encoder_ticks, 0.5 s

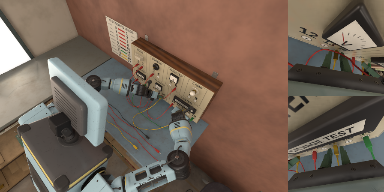R joints 125 34 -121 77 -102 31 -118, 727 -219 103, 66 20 -73, 0 -97 -26, 25. L joints 115 8 -109 62 69 -31 83, 732 -26 102, 65 -39 -65, -2 -86 51, 25. Torso joints 435. Base. Camera 113 -419 1099, 44 40 -81, 68 -74 0
3475,2431,676,2925,885,2406,708,25,3362,2142,812,2751,2838,1695,2992,25,435,0,0,2048

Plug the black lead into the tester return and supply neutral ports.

3525,2485,665,3061,769,2467,869,27,3417,2219,807,2995,2668,1565,3250,28,435,0,0,2048
